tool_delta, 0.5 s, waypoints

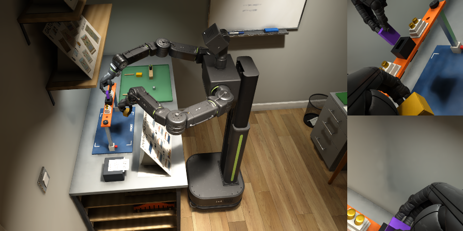R -410 1057 1315, 2 97 -24, -100 0 -5, 10, tips 13 28 104, 20 50 106, 5 50 105, -9 36 47, -18 35 43. L -291 1123 1213, 0 100 1, 92 0 -39, 25, tips 13 -19 104, 20 -56 105, 5 -57 106, -9 -36 47, -18 -35 42. Base. Camera 1386, -1 69 72, 100 2 0

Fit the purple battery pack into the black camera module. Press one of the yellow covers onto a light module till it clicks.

R497503510499500500490t500510497i499494498m500496498r500500500l500500500 L500500500500500500485t501488498i499506499m500505498r500500500l500500501 B500500500
